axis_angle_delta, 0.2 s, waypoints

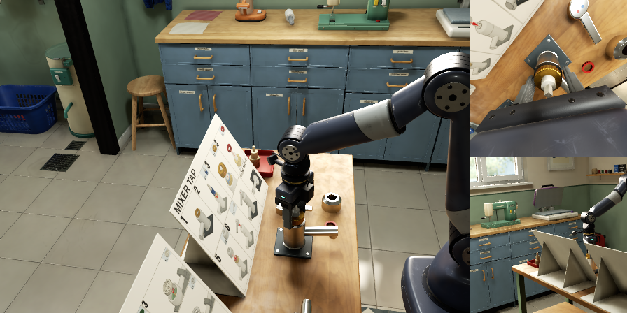R 446 -131 902, -2 1 -100, -55 -84 0, 57. Camera 501 655 1649, 9 -81 -58, -100 -7 -6

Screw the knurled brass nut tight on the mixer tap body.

position: 0.0 0.0 0.1; rotation: -0.04 0.03 1.00 2.1
